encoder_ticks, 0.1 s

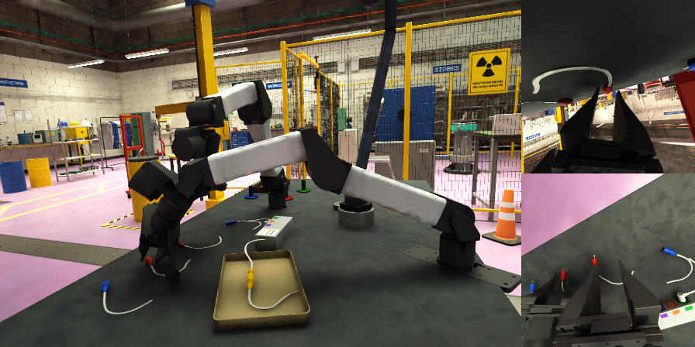R joints 28 24 81 77 108 -82, 427 -213 967, 12 -29 -95, -94 -34 -1, 36. L joints 36 67 35 37 58 -59, 558 -126 868, 15 -75 -65, 93 -12 35, 29. Camera 717 576 1159, -55 -82 -16, -82 57 -6
2364,2320,2975,2919,3278,1120,36,2452,2811,2448,2473,2713,1380,29

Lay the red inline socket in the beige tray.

2364,2320,2975,2919,3278,1120,36,2450,2811,2451,2465,2707,1380,29
